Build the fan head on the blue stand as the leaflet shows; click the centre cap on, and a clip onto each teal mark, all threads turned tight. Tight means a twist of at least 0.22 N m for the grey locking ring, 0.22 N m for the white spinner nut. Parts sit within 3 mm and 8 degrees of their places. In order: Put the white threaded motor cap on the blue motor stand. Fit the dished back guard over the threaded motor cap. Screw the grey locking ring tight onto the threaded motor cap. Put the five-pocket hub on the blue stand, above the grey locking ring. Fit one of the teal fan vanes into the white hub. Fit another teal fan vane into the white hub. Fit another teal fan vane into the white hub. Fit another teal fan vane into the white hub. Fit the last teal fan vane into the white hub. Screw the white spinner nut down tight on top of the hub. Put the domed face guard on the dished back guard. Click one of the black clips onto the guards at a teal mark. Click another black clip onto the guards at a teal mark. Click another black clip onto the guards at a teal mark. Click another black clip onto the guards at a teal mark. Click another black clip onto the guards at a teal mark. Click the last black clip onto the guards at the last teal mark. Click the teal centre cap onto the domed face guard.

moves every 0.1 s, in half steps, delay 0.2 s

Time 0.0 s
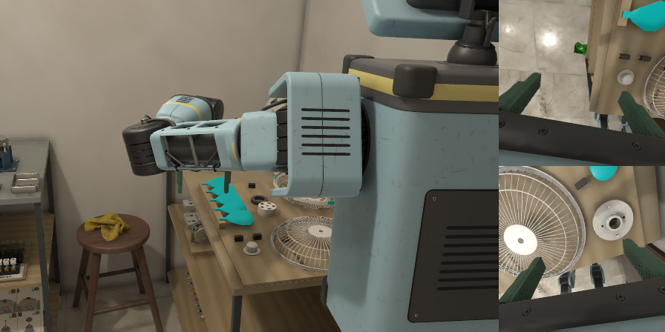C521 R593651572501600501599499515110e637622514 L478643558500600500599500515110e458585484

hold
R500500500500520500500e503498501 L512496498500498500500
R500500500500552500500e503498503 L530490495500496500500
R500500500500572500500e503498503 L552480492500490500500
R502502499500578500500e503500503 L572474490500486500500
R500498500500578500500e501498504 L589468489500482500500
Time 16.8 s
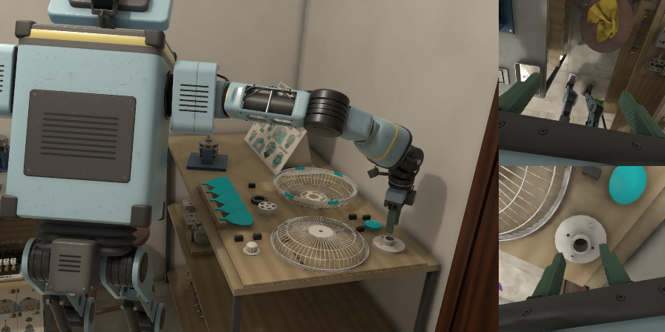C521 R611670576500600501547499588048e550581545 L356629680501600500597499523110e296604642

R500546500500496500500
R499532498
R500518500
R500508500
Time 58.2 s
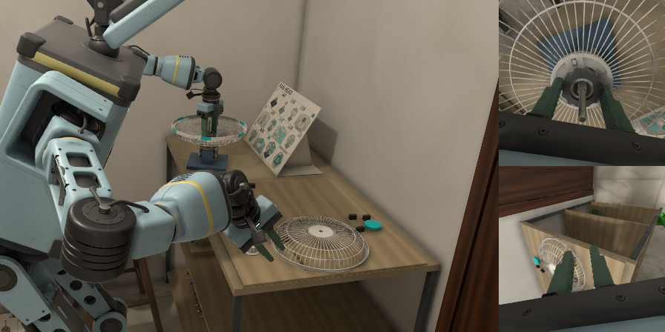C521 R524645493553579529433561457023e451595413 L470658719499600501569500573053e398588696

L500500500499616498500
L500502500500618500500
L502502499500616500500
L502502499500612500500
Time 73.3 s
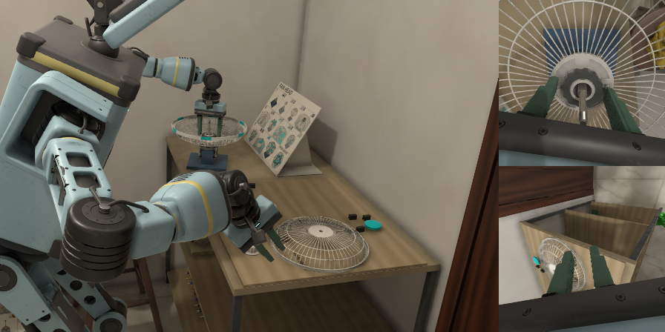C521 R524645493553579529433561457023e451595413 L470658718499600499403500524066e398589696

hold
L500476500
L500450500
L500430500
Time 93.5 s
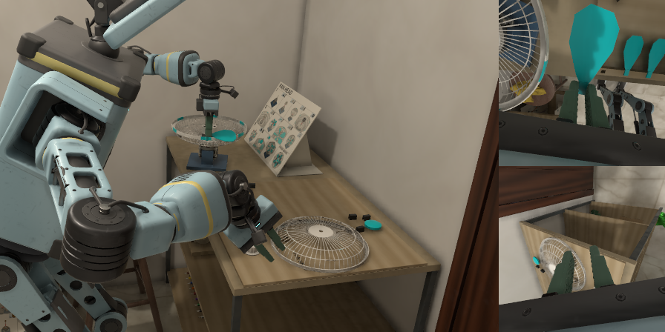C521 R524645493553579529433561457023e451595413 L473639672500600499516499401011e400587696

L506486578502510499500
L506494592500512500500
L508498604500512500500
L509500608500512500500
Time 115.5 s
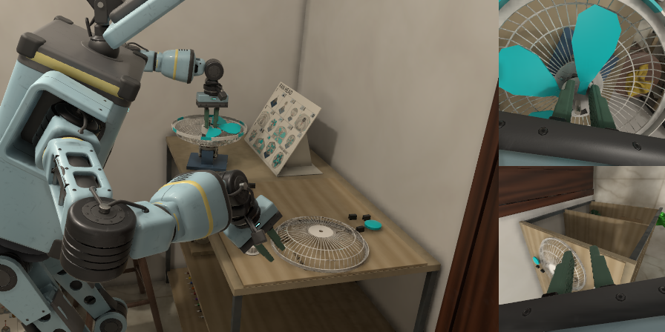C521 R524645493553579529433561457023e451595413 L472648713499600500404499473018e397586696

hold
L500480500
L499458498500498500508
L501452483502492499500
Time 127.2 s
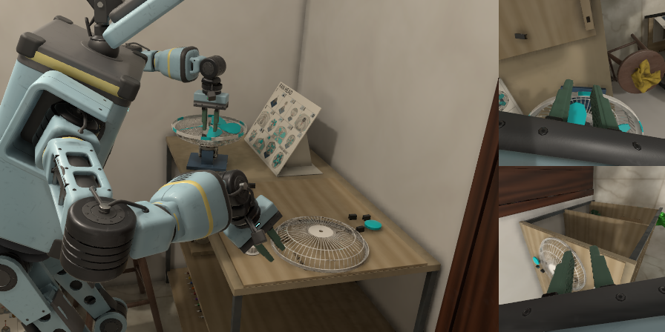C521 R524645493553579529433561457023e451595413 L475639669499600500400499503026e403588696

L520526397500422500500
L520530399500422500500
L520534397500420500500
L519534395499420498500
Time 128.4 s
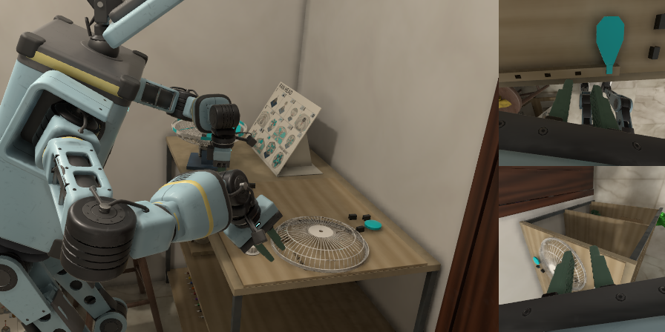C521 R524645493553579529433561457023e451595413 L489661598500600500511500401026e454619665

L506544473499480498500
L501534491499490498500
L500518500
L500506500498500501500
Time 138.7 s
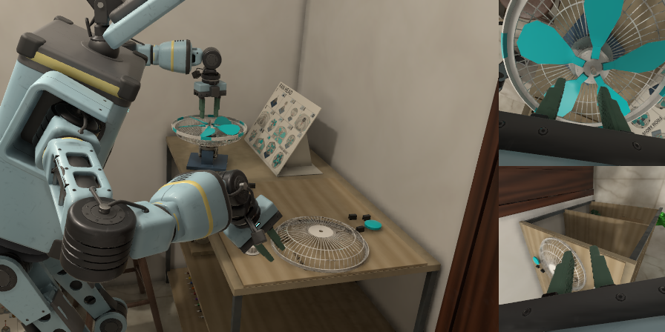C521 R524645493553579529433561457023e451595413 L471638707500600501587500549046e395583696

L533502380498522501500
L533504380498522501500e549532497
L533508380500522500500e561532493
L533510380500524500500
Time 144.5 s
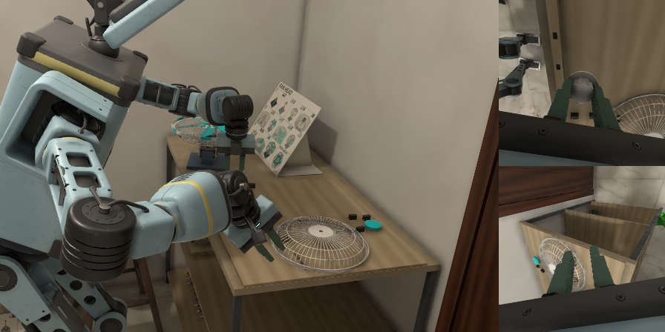C521 R524645493553579529433561457023e451595413 L495651616501600500599499514029e445610677

L467470613500460500500
L467470613500460500500
L467470615501460502500
L467470615501460502500
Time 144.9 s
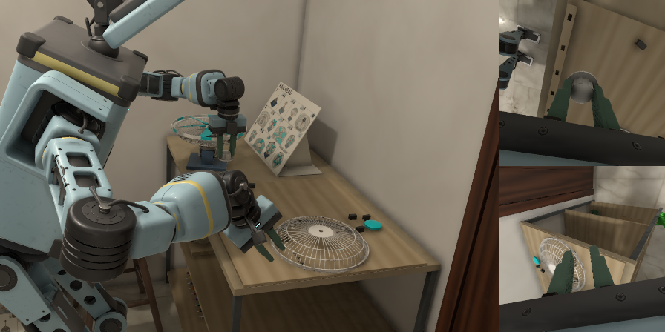C521 R524645493553579529433561457023e451595413 L487645641500600500590500543029e425602690

L465474616500462500500
L465480616502462499500
L465486616502464499500
L466490618500466500500
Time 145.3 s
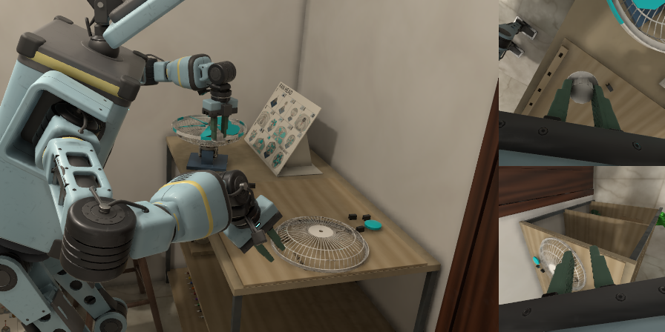C521 R524645493553579529433561457023e451595413 L480639667500600500574500568029e407591696

L466496618500468500500
L466498618500468500500
L465500616502470499500
L467500613502474499500
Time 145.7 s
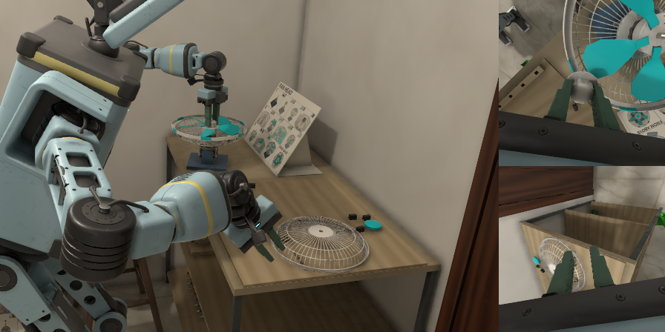C521 R524645493553579529433561457023e451595413 L472637692500600500554500584029e394582696

L472500597500480500500
L477500579500484500500
L485500553
L491500530
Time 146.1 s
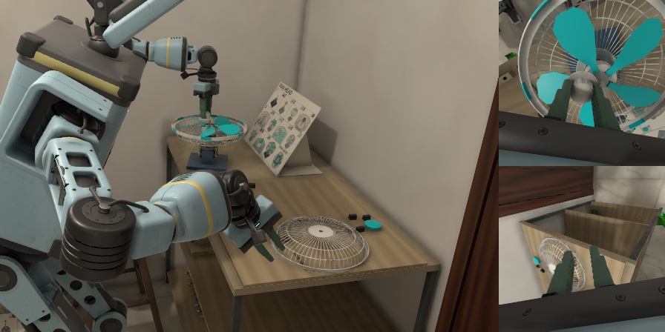C521 R524645493553579529433561457023e451595413 L465637717500600499536501593029e391579696

L496500514
hold
L502500499500498500500
hold
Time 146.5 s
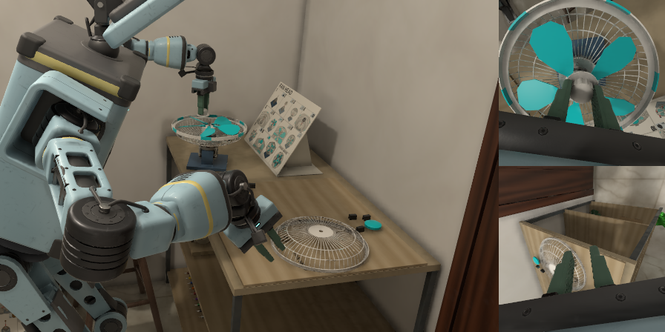C521 R524645493553579529433561457023e451595413 L463637722500600500536500593029e391579696

hold
hold
L515504493
L527510487
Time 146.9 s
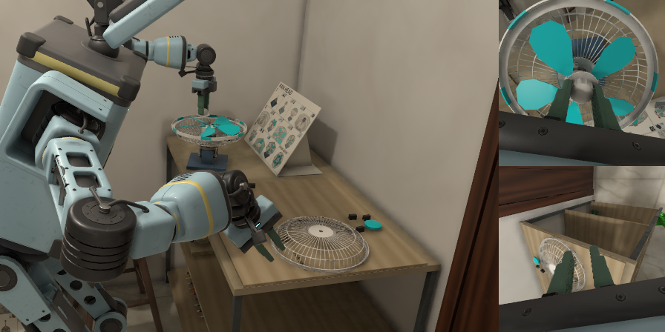C521 R524645493553579529433561457023e451595413 L463637721500600500535500594029e391579696

L530516488501500502500
L524516490
L513512494
L506510498
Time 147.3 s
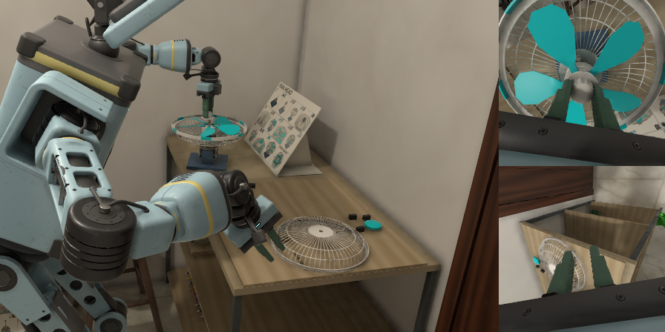C521 R524645493553579529433561457023e451595413 L469640719499600500535500594029e396584696

L500510500
L500510500
L500508500
L500508500
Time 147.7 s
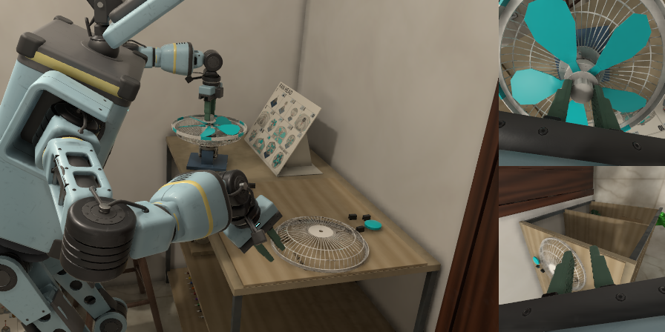C521 R524645493553579529433561457023e451595413 L470642719499600500535500594029e396584696

hold
hold
hold
L500504500
L500508500
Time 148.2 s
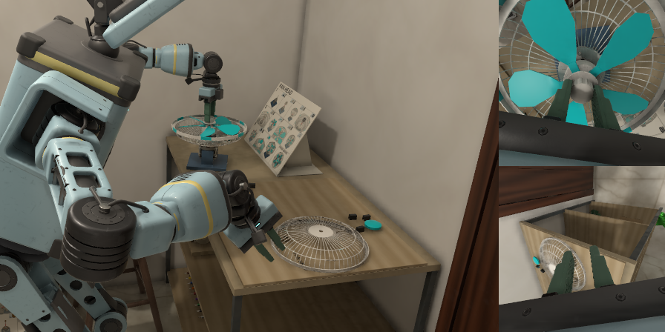C521 R524645493553579529433561457023e451595413 L470643719499600500535500594029e396584696

L500510500
L500510500500508500500
L500506500500546500500
L501506502500588500500
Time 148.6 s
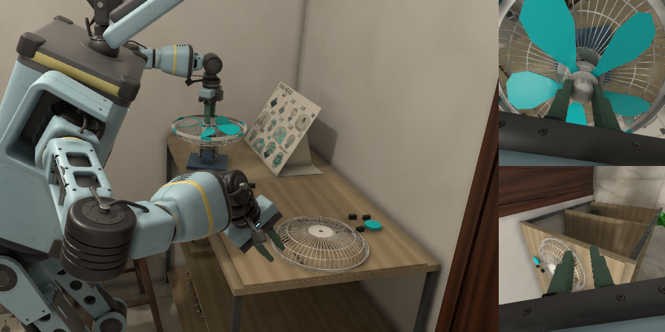C521 R523645493553579529433561457023e451595413 L470644719500600500541500591029e396585696

L501506502500610500500
L503506501500612500500
L503506501500612500500
L503506501500614500500
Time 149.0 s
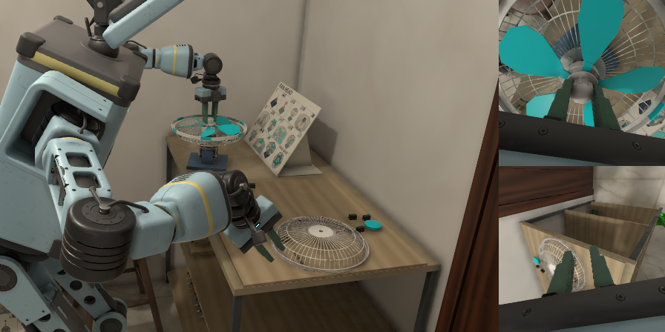C521 R523645493553579529433561457023e451595413 L470644719500600501594500535029e396585696

L503506501500614500500
L503506501499612498500
L504506501499612498500
L504506499500612500500
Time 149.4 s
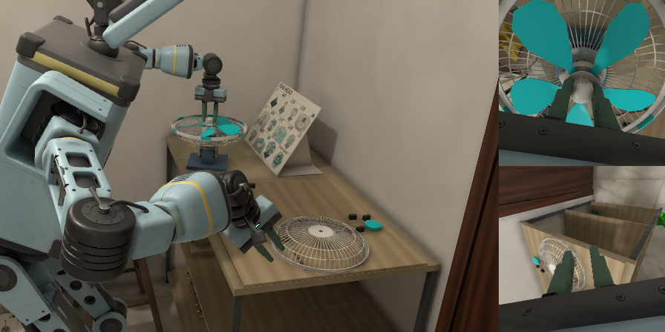C521 R523645493553579529433561457023e451595413 L470644719500600501593500463029e396585696

L504506499500614500500
L504506499498614501500
L504506499500614500500
L503506497499612498500
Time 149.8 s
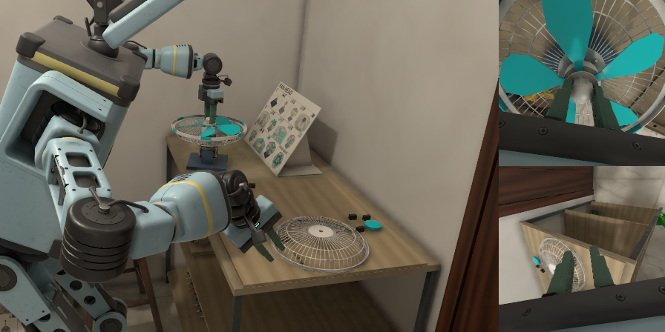C521 R523645493553579529433561457023e451595413 L470644719500600500534500406029e397585696

L503506497498612501500
L503506497500614500500
L503506497497614499500
L501504497498612501500
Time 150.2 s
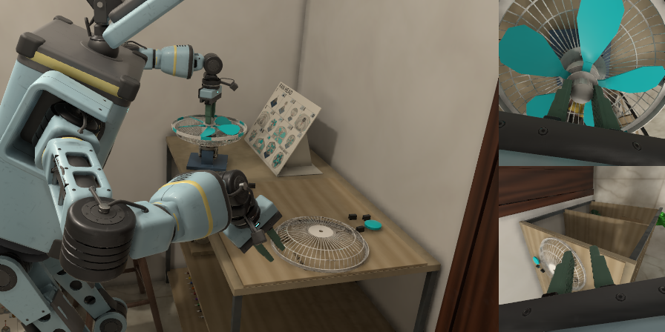C521 R523645493553579529433561457023e451595413 L470644719500600500444500417029e397585696

L501504497500614500500
L501504497500612500500
L501504497498612501500
L499504498498614501500
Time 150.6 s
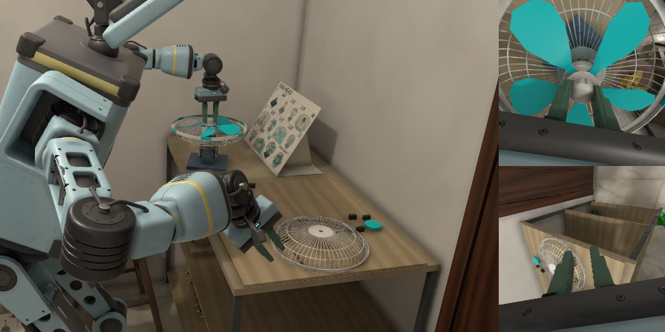C521 R523645493553579529433561457023e451595413 L470645718500600500403500476029e397585696

L499504498500614500500
L499504498500614500500
L499504498498614501500
L499504498498606501512
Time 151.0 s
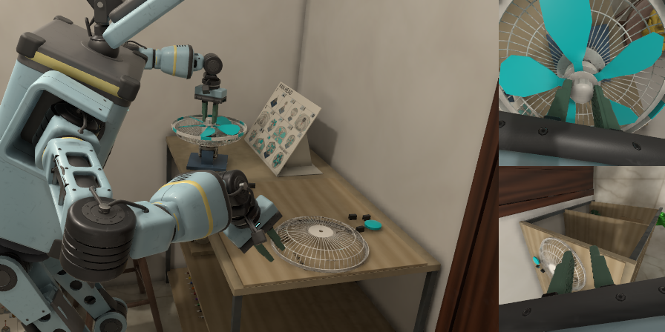C521 R524645493553579529433561457023e451595413 L470645718500600500418500557029e396585696

L499504498500566500500
L500502500500524500500
hold
L500500500500492500500
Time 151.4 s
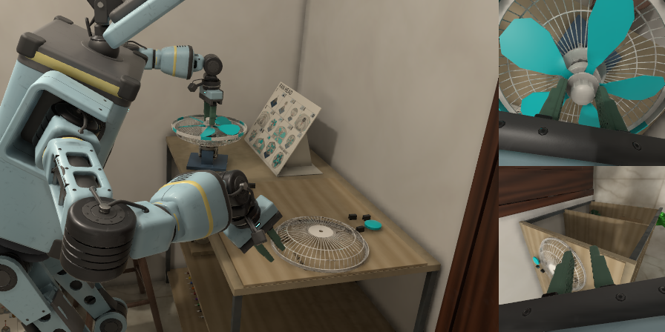C521 R524645493553579529433561457023e451595413 L470645718499600500456500590041e396585696

L500496500500450500500
L500494500500408500500
L500496500500390500500
L500500500500386500500
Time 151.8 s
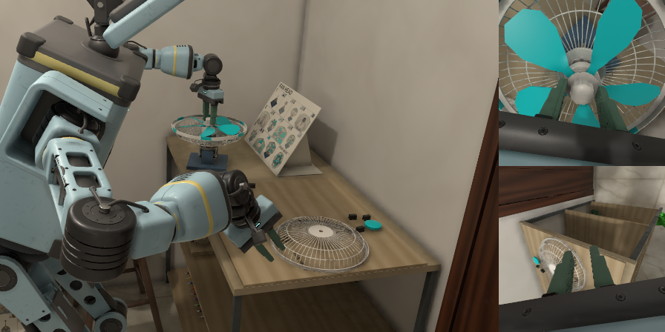C521 R524645493553579529433561457023e451595413 L470644718499600500427500569041e396585696

L500500500500384500500
L500500500500384500500
L502500499500384500500
L502500499500386500500
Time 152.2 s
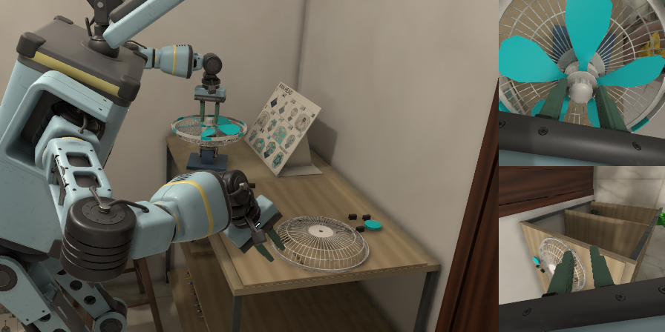C521 R524645493553579529433561457023e451595413 L470644718500600499401500489041e396584696

L501500502500384500500
L501500502500384500500
L500500500500384500500
L500500500500386500500
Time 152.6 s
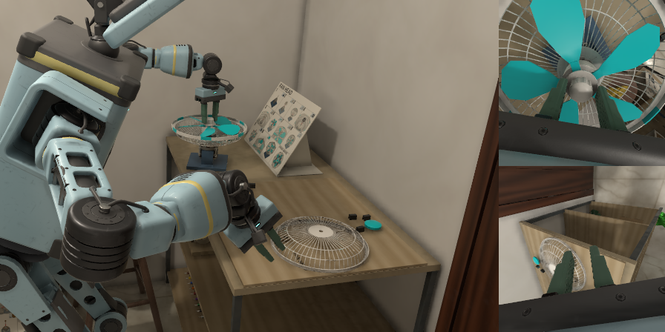C521 R524645493553579529433561457023e451595413 L470644719501600500454500411041e396584696

L500500500498386501500
L502500499498384501500
L502502499500386500500
L501500502500386500500
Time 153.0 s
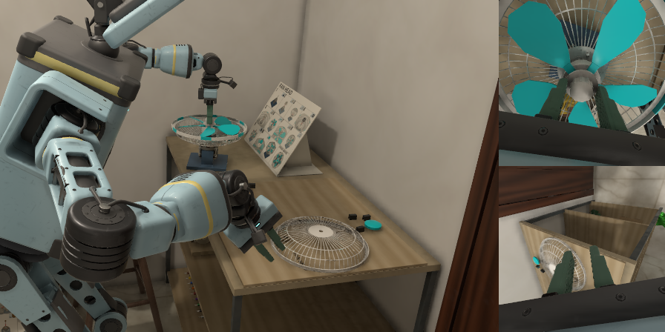C521 R524645493553579529433561457023e451595413 L470644718501600500538499408041e396584696

L499500503500386500500
L500500500500384500500
L500500500500384500500
L500500500500384500500
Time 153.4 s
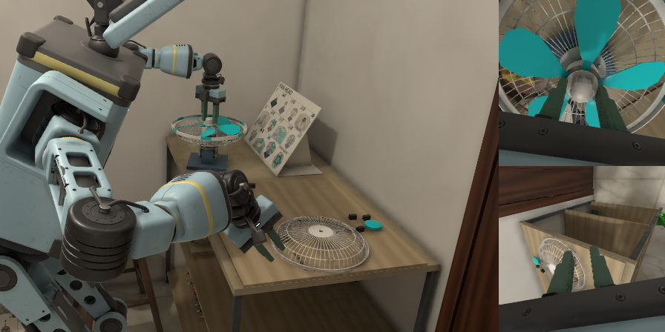C521 R524645493553579529433561457023e451595413 L470644719501600501591500459041e396584696

L500500500500384500500
L500500500500384500500
L500500500500386500500
L501500502500384500500
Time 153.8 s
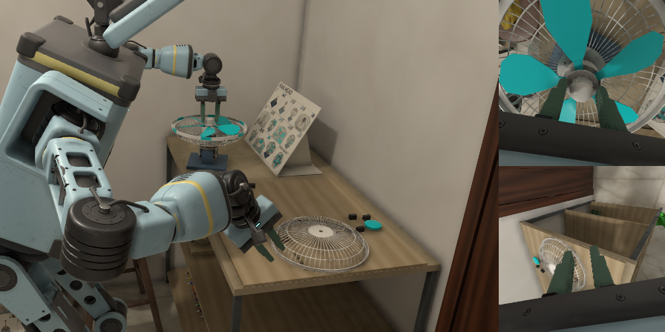C521 R524645493553579529433561457023e451595413 L470644719500600501585499553041e396585696

L501500502500384500500
L500500500500394500460
L499500498500434500500
hold
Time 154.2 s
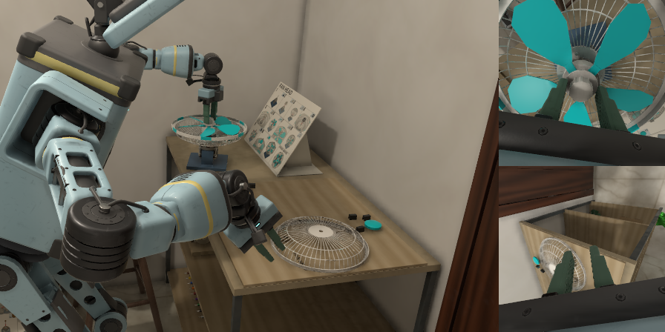C521 R524645493553579529433561457023e451595413 L470644719500600501527499596041e397585696

hold
hold
L500500500500500500500
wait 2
L501500502500548500500
L503500501500596500500
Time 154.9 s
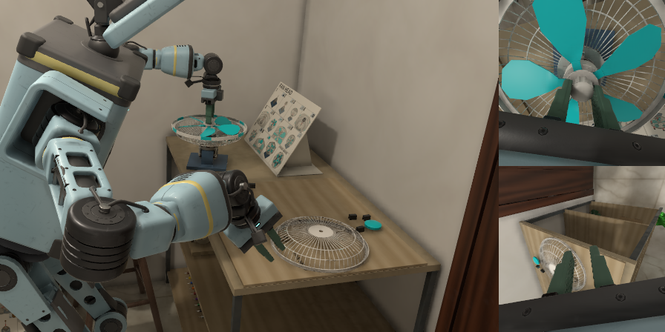C521 R524645493553579529433561457023e451595413 L470644719500600500517500599029e397585696

L503500501500614500500
L501500502500616500500
L501500502500616500500
L503500501500616500500
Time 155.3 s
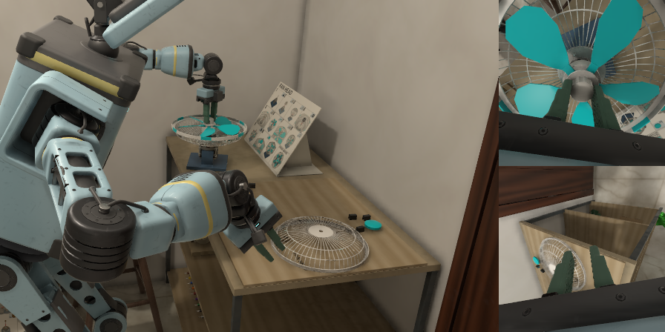C521 R523645493553579529433561457023e451595413 L470644719500600501581500558029e396585696

L503500501500616500500
L503500501500616500500
L503500501500616500500
L503500501500616500500
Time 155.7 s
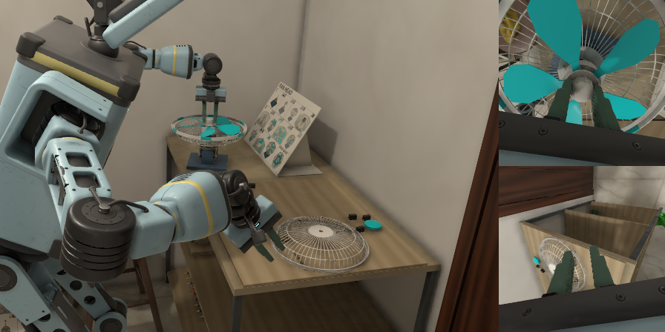C521 R523645493553579529433561457023e451595413 L470644719500600501599500485029e396585696

L503500501500616500500
L503500501500616500500
L503500501500616500500
L503500501500616500500
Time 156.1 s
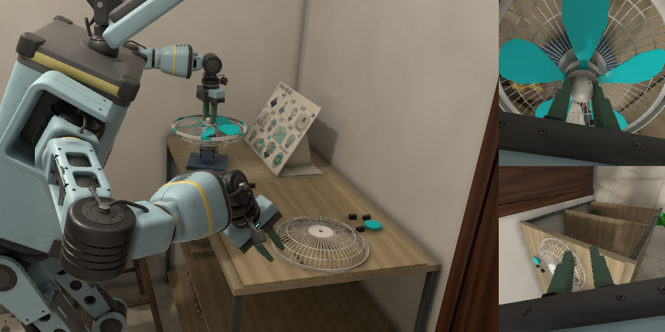C521 R523645493553579529433561457023e451595413 L470644719500600500553500415029e396585696

L503500501500616500500
L504500501500616500500
L504500499499616498500
L502500499499616498500
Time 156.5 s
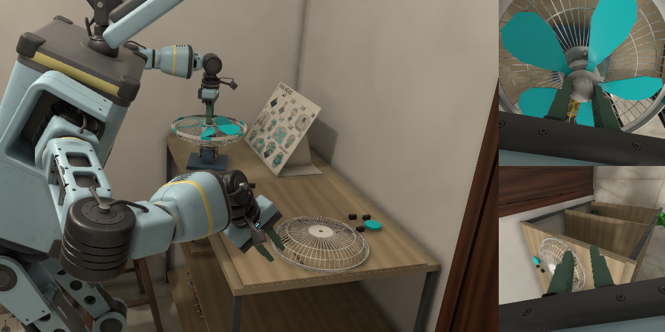C521 R523645493553579529433561457023e451595413 L470645719500600500469500405029e396585696

L502500499500616500500
L502500499500614500500
L502500499498614501500
L502500499498616501500
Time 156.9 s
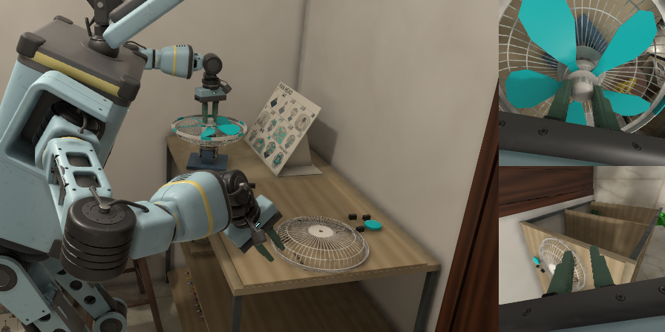C521 R523645493553579529433561457023e451595413 L470645719500600500404500473029e396585696

L502500499500616500500
L502500499500616500500
L502500499500616500500
L502500499500606500511
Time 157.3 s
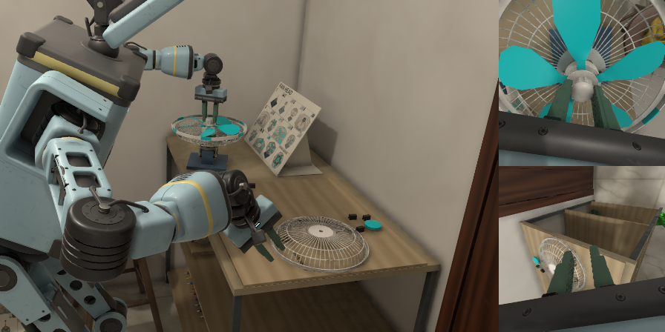C521 R524645493553579529433561457023e451595413 L470645719499600500417500556029e397586696

L502500499500566500500
L502500499500524500500
hold
L498500501500492500500
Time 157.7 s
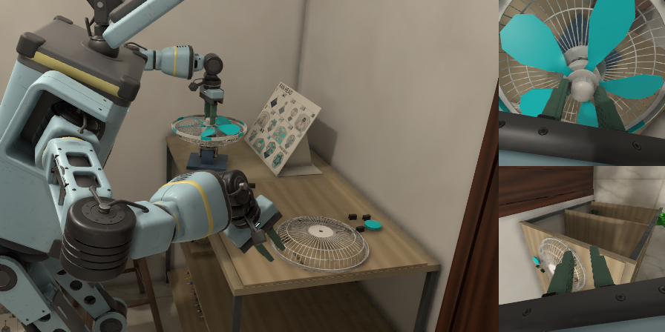C521 R524645493553579529433561457023e451595413 L470645719499600500456500590040e397586696

L498500501500450500500
L500500500500408500500
L500500500500388500500
L500500500500386500500
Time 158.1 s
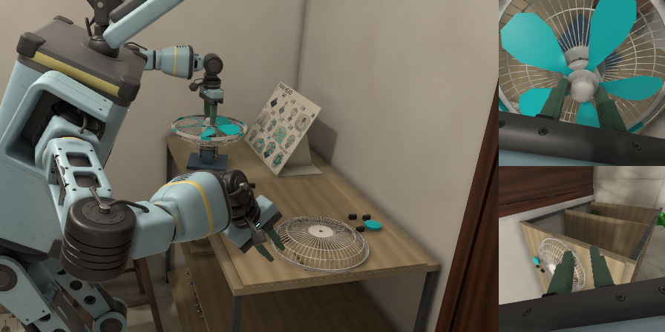C521 R524645493553579529433561457023e451595413 L470645719499600500435500576040e397586696

L500500500500386500500
L500500500500386500500
L500500500500386500500
L500500500500384500500
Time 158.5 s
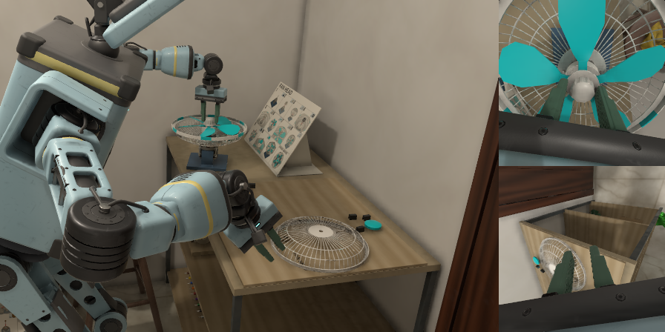C521 R524645493553579529433561457023e451595413 L470645719500600499400500500040e397586696

L500500500500384500500
L500500500500386500500
L500500500500386500500
L500500500500384500500
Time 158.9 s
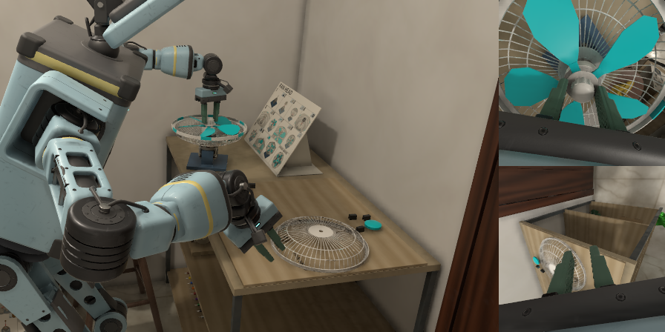C521 R524645493553579529433561457023e451595413 L470645719501600500436500424040e396585696

L500500500500384500500
L500500500500386500500
L501500502500386500500
L501500502498386501500
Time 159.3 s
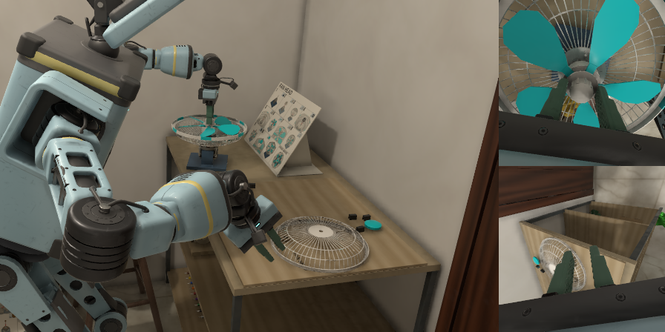C521 R524645493553579529433561457023e451595413 L470645719501600500517500401040e396585696

L500500500498384501500
L500500500500384500500
L499500498500386500500
L500500500500386500500
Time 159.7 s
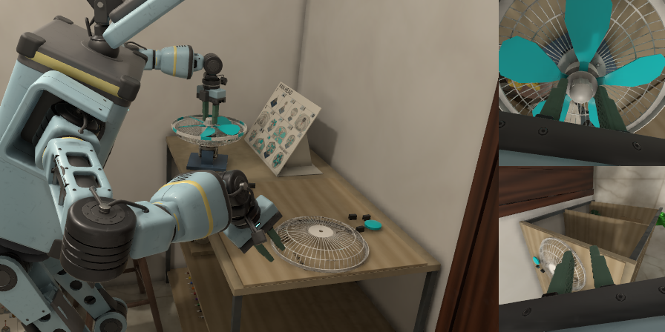C521 R524645493553579529433561457023e451595413 L470645719500600500586500450040e396586696

L500500500500386500500
L500500500500384500500
L500500500500384500500
L500500500500386500500
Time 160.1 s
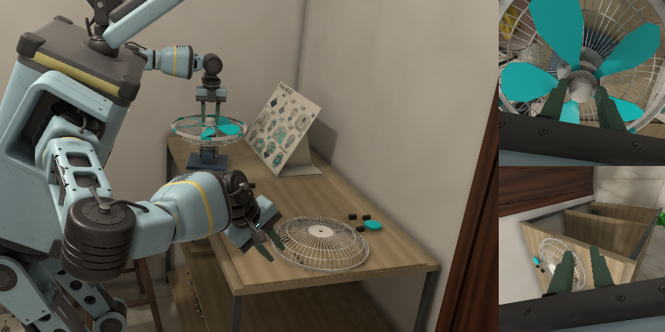C521 R524645493553579529433561457023e451595413 L470645719500600501594500533040e396586696

L500500500500386500500
L500500500500392500460
L500500500500432500500
L500500500500476500500
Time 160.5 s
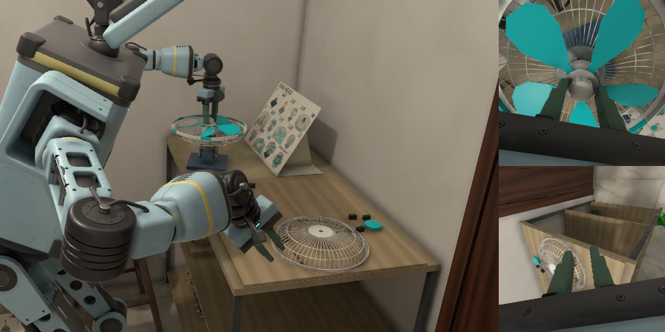C521 R524645493553579529433561457023e451595413 L470645719500600500527500596040e397586696

hold
hold
hold
L500500500500548500500
L501500502500598500500
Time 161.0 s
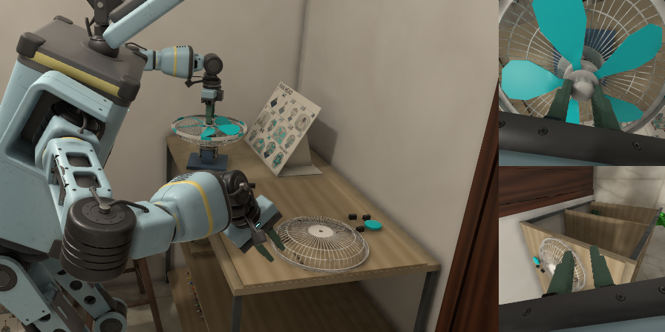C521 R524645493553579529433561457023e451595413 L470645719500600500517500599029e397586696

L501500502500614500500
L501500502500614500500
L501500502500616500500
L501500502500616500500
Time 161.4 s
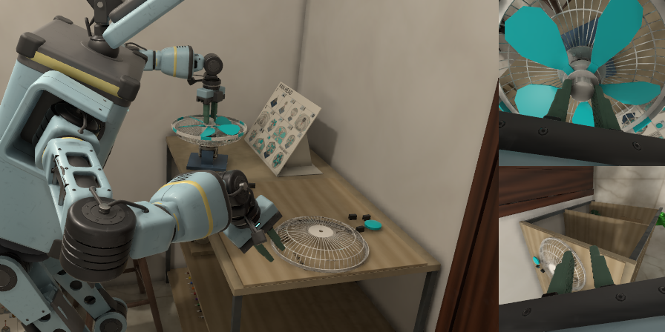C521 R523645493553579529433561457023e451595413 L470645719500600500582500557029e397586696

L503500501500614500500
L503500501499614498500
L503500501499616498500
L503500501500616500500
